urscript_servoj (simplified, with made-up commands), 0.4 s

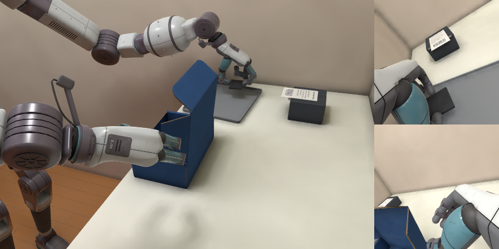R joints 95 35 -88 81 103 -24 34, 846 38 986, -16 75 -64, 98 22 0, 34, tips 22 30 153, 30 85 155, 6 85 154. L joints 40 39 9 81 31 -70 5, 739 654 850, 1 0 -100, -95 -32 -1, 26, tips 24 -26 134, 25 -89 136, 9 -56 81. Torso joints 496. Base. Camera 1195 -364 1370, -48 70 -53, 84 54 -5
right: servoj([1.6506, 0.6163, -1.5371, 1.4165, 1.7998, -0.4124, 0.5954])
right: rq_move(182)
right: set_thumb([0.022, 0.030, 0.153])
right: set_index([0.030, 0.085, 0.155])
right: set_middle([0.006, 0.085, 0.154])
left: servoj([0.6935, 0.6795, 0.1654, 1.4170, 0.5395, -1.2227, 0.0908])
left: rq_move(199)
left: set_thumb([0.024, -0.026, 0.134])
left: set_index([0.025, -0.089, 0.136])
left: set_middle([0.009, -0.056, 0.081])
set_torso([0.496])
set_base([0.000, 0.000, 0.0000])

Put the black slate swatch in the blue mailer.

right: servoj([1.6496, 0.6158, -1.5374, 1.4159, 1.7997, -0.4120, 0.5952])
right: rq_move(183)
right: set_index([0.030, 0.085, 0.154])
left: servoj([0.6997, 0.6563, 0.1383, 1.6110, 0.4811, -1.3820, 0.2164])
left: rq_move(232)
left: set_thumb([0.024, -0.028, 0.133])
left: set_index([0.025, -0.085, 0.135])
set_base([0.000, 0.000, 0.0002])
